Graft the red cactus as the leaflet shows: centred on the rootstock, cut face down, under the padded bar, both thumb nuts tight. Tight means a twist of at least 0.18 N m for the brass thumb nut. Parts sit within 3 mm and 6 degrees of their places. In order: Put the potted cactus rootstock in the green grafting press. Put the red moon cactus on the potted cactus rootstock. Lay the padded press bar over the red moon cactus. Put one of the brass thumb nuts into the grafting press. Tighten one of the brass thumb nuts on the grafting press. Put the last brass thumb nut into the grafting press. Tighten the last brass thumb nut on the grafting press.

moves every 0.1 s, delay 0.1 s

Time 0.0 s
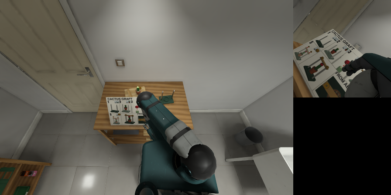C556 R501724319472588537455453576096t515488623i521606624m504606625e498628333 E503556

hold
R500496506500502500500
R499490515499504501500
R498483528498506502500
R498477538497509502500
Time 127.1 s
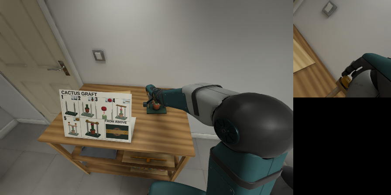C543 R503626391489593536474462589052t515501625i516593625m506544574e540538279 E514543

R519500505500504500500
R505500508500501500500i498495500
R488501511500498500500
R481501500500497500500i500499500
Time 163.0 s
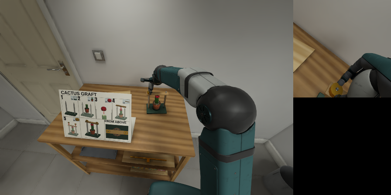C543 R504622399479598497504503600007t509531623i516563625m507544563e538543290 E514543

hold
Rt514515496
hold
R499500499t511511497i501488496
Rt504504499i500496499
Rt500499500i500501500
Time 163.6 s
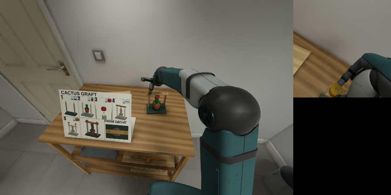C543 R504622399474596499510504599008t509532623i516564625m507545562e538543289 E514543

Rt500496500i500503500
Rt501494500i501504500
Rt505492501i500505500m500499505
Rt506494501m500498507
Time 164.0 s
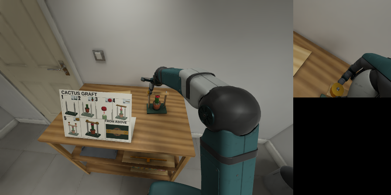C543 R504622399474596499510504599013t508528623i516568625m507545562e538543289 E514543

Rt505497501i499502500m499499509
R500500500500498499500
R499500501500491493500m500500505
R497499501500482487500t501500500m500500502
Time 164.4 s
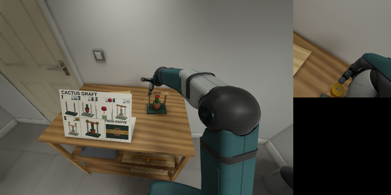C543 R504622399474597499510504599020t514523624i515571626m506543571e538543289 E514543

R496499501502473481500m500500502
R495499500504466478500
R495500498507464477500
R496501497509464477500
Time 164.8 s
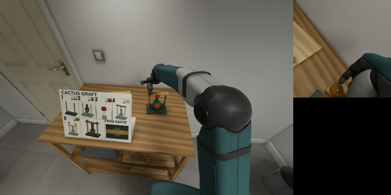C543 R503622399499600497475503597019t515523624i515571626m506543574e537544292 E514543

R497501497510469481500
R498500498510476485500
R499500499506486492500
R500500499502495497500
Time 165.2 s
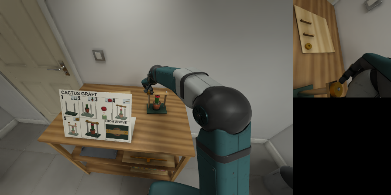C543 R503623399525596516437503578019t515523624i515571626m506543574e536544290 E514543

hold
hold
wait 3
R500501500
hold
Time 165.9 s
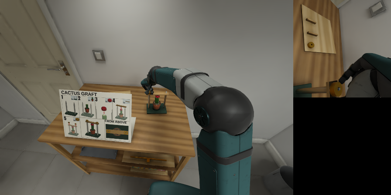C543 R503623399527595519434504575019t515523624i515571626m506543574e536543289 E514543

hold
hold
Rt501504500i500495500
hold
Rt500504500i500494500
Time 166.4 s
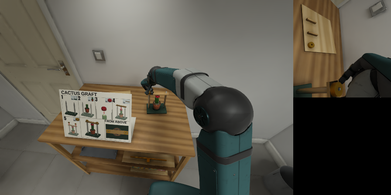C543 R503623399526595519434504575018t515523624i515570626m506543574e536543289 E514543

Rt500503500i500494500
Rt500503500i500499499
R500500500t500503500i500500499
Rt500504500
Rt500504499i501492499m500500499
Rt501510497i502485497m500500497
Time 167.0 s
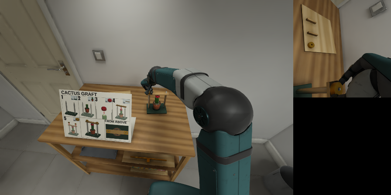C543 R503623399526595519434504575011t515529624i515566625m506543574e536543290 E514543

Rt501515495i502481494
R500499500499502502500i502482494m500500497
R501498501497507504500t501516495m500500497
R502498501494513508500m500500497
R502498502493518511500m500500497
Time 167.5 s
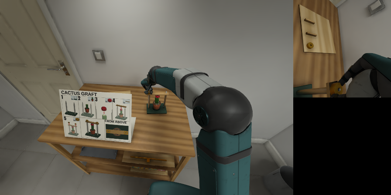C543 R503623399525596516437503578009t515529624i515564625m506543570e536544290 E514543

R503498502492522514500
R504498501493524515500t505516495m500500497
R504498501494525515500
R505498500495525516500t508517495i503484495m500500497
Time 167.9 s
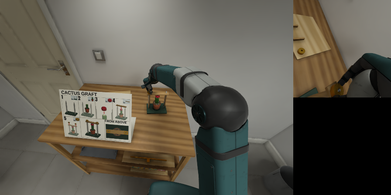C543 R503623399509600500461503592009t511529624i515563625m506543567e536545292 E514543

R506499500497525516500
R506499499498524516500t511516496i502484495m500501498
R505499499499521514500
R505500499500516511500t513516496m500501499
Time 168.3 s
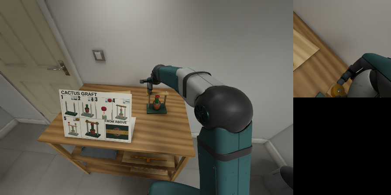C543 R503623399485599496494503600009t508530623i517564625m506544564e537544291 E514543

R504500499500510507500
R504500499500505504500t514516496
R503500499500502501500t515516495
hold
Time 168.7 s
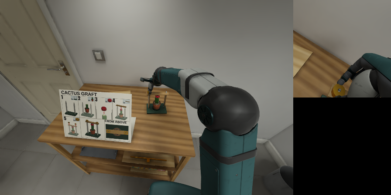C543 R503623399474597499509503600010t508530623i516564626m506545563e538543289 E514543

hold
Rt508508499i500491498
Rt500500501i500499500
Rt500498500i500502500
R502500500t500496500i501504500
Rt502494500i500505499m500499503
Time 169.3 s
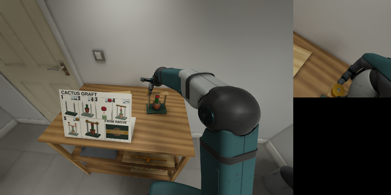C543 R503622399474596500510503599012t508528624i516567626m506545563e538543289 E514543

Rt505495500m500500506
Rt505497501i499502500m500500506
Rt505499501m500500506
R500500500500495497500m500499505
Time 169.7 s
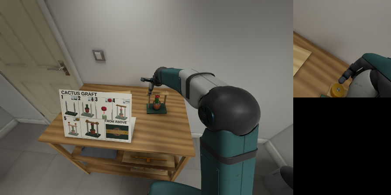C543 R503622399474596499510503599020t512523624i516571626m506544569e538543289 E514543

R498499500500487490500m500499504
R496499500501477484500m500500502
R495500500502469479500m500500502
R495500500505465477500
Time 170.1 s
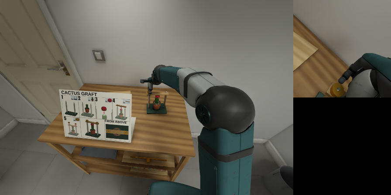C543 R503622399490599496488502599019t515523625i516571626m506543573e538544290 E514543

R496500498508464477500
R497500497510467479500
R498500497510472483500
R498500498508481488500
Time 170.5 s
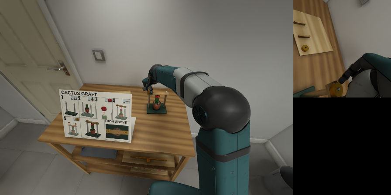C543 R503622399521597511443503582019t515523625i516571626m506543574e536544291 E514543

R499500499504491494500
R500500500
hold
hold
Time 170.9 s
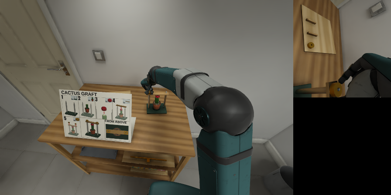C543 R503622399526595519434504575019t515523625i516571626m506543574e536543289 E514543

Rt500506500i499494500
hold
Ri500493500
Rt501505500i501493500
Rt501504499i501494499
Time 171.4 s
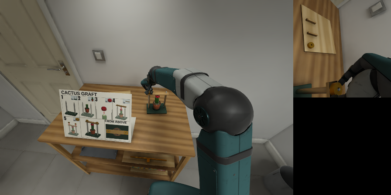C543 R503623399526595519434504575013t515527625i515567626m506543574e536543289 E514543

Rt501510497i501489496m500500498
Rt501516495i502483494m500500497
Rt502517495i503482494m500500497
R500499500499503502500t501518494m500500497
R501499501497507505500t501517495i503482494m500500497
R501499501494513508500m500500497
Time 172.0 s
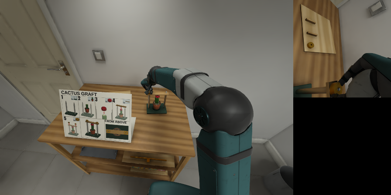C543 R503623399526595518435503576010t515529624i515564626m507543571e536543290 E514543

R502499502492518511500m500500497
R502499502492522513500t502514496i502485495m500500497
R503499501493524515500t503509498i501490498m500500497
R504499501494525515500t505511497i502489497m500500497
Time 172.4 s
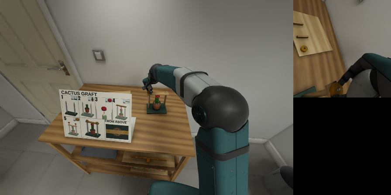C543 R503623399516598505451503587009t513529624i515564625m507543568e536545292 E514543

R504499500495525515500t506513497i502487497m500500497
R505500500497524516500t507515496i502485495m500501498
R505500500499523516500t507516495i501483494m500501498
R505500499499520514500t509517495i502483494m500501499
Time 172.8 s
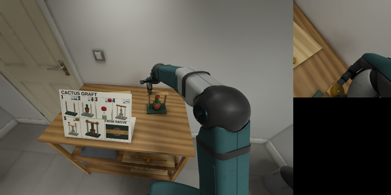C543 R503622399491600495486503599009t511530624i516564626m507544564e537544291 E514543

R505501499499516511500
R504500499500511508500t513517495
hold
R503500500
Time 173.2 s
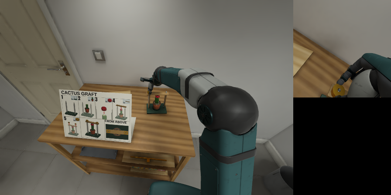C543 R503622399474597499509504600009t508531623i517564626m507545563e538543289 E514543

Rt515516496
hold
Rt508508499i500491498
Rt499500500i500499500
Rt500498500i500502500
Rt500496500i500504500
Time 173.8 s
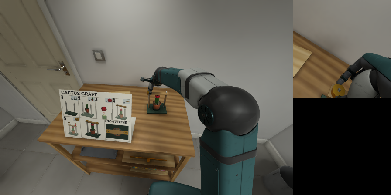C543 R503622399474597499510503599010t507530623i518565626m507545563e538543289 E514543

Rt503494500i499506499m500499503
Rt505494501i498505499m500500506
Rt506496501m500500506
Ri499500500m500500506
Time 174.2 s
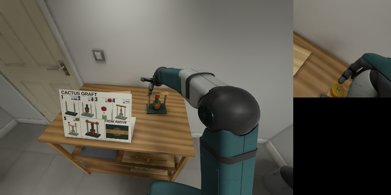C543 R503623399474596499510504599018t509524624i517570625m507544566e538543289 E514543

Rt503500500m499499505
Rm499499504
Rm500500503
Rt501500500
Ri499500500
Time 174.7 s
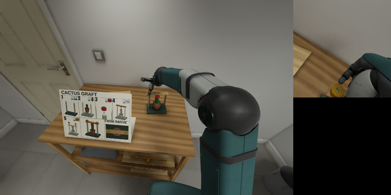C543 R504622399474596499510504599019t514523624i516571625m506543574e538543289 E514543

R500495499
R500487499
R499480502500502501500
R498476505499504503500
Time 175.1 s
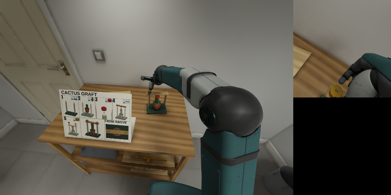C543 R504620399474596499510504599019t515523624i515571625m507544574e539542288 E514543

R493480513498509507500
R486485524497514511500
R477495532497517515500
R468506534500516516500
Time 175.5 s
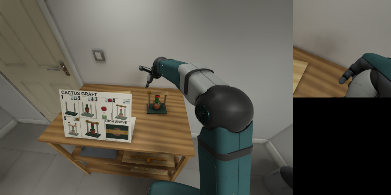C543 R499611406462593501524509597020t515523624i515571625m507544574e537544291 E514543

R463518528504513516500
R461528519508510516500
R462536509510506515500
R464542501511504514500
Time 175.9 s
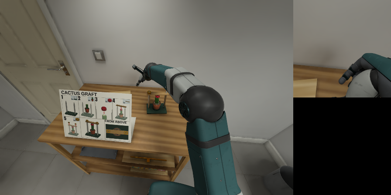C543 R483619417444582514538511592020t515523624i515571625m507544574e532551300 E514543

R466545494511502513500
R469547489511501513500
R473548485510500512500
R476548483509500512500
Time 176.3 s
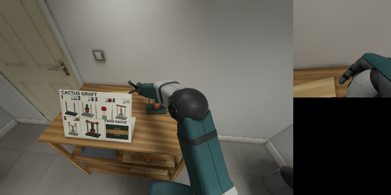C543 R469637415431567526539504592020t515523624i515571625m507544574e526556304 E514543

R480543485508500510500
R486535488506499507500
R493523493503500504500
R497510496501500502500
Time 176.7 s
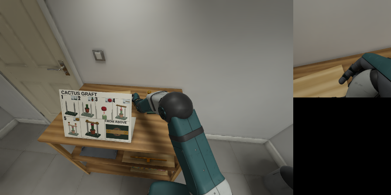C543 R462653409423556532538500592020t515523624i515571625m507544574e520563309 E514543

R499502499
hold
hold
R500508500t500498500i500501500
R500516500
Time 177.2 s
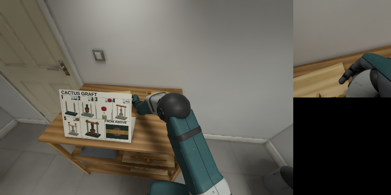C543 R462654409423555532538500592020t515523624i515571625m507544574e519565310 E514543

R500521501
R500520501
R500512500
hold
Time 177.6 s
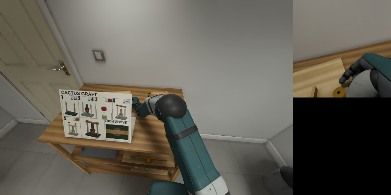C543 R461662409423555532538500592022t515521624i515572625m507544574e518569313 E514543

R501501499
hold
Rt500505500i500495500
hold
Ri500494500
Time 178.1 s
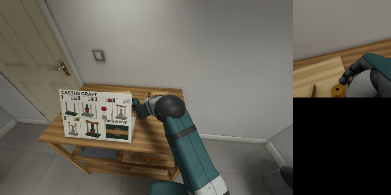C543 R461663409423555532538500592021t516522624i515571626m507544574e518570313 E514543

Rt500504500i500494500
Rt499504500i500494500
Ri500494500
Rt499500500i500497499
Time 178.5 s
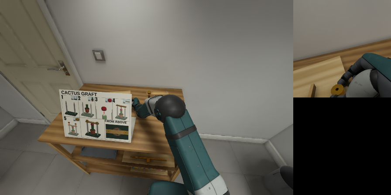C543 R462663409423555532538500592012t516527624i515565626m507544574e518570314 E514543

Rt500504499i501494498m500500499
Rt500508498i501491497m500500497
Rt500511497i501489497
R500498501t500507498i501493498m500500497
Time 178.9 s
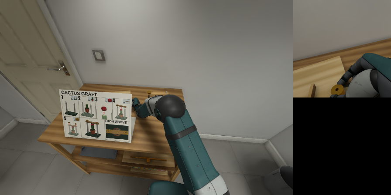C543 R462663409423555532538500592011t516527624i515563625m507544572e518570314 E514543

R500491501t500506499i501494499m500500497
R501480501t500504499i501495499m500500497
R504466503497501500500m500500497
R509455507494503499500m500500497
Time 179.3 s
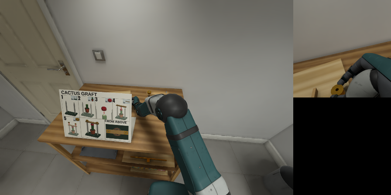C543 R462658409423555532538500592011t515527624i515563626m507544569e519568312 E514543

R516449511491504498500
R522449513489505497500
R529450512489506497500t501506499i501494498
R534453509490506496500t501507499i501493498m500500498
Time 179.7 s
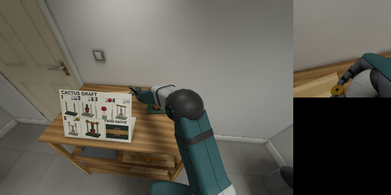C543 R469638414426561529544511589012t515527624i516563626m507544567e524557305 E514543

R539458504493505496500t501509498i501492498
R543462499496505497500t501510498i501491498m500501497
R547467493499505497500t501511497i501490497
R549471488502505498500
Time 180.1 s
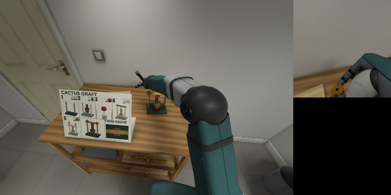C543 R483623415431566528551517584011t515528624i516563626m507544564e532549298 E514543

R550476484505505498500
R551481481507505499500
R552485480509507500500
R553489479510508500500
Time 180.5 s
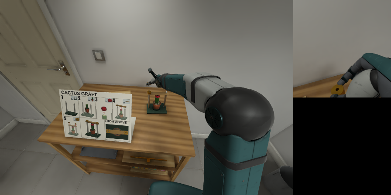C543 R506612408435565539558509581011t515528624i515563625m507545563e540541286 E514543

R553495479510509501500
R551501481509510502500
R542509486506509503500
R530517492504507502500
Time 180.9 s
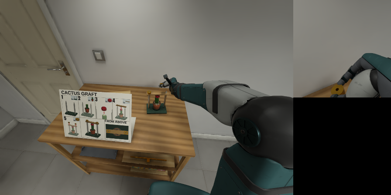C543 R527610401440557556568501573011t515528624i515563625m507545563e546536275 E514543

R517521497502504501500
R507520499t501506499i501493498
R502513499t501504499i501496499m500500501
Rm500499502
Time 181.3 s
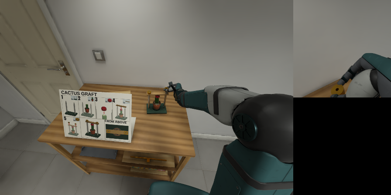C543 R532617399441555560571500570011t516528624i515563625m507545563e547537277 E514543

Rt500504499
Rm500499502
R501500500
R501503501
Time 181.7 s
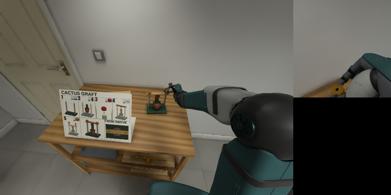C543 R533618399442555560571500570011t516527624i516563626m507544565e547537277 E514543

R502506501500501501500
R502507500
R501506500
hold
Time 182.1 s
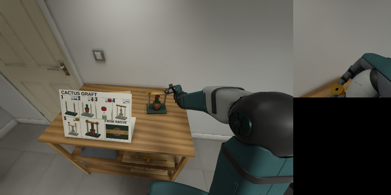C543 R533620399442554560572500569011t516527624i516563626m507544566e547538279 E514543

Rt500505499i500494499
Rt500506499i501493498
Rt499508499i501492498m500501499
R500501499t499509498i501490497m500501498
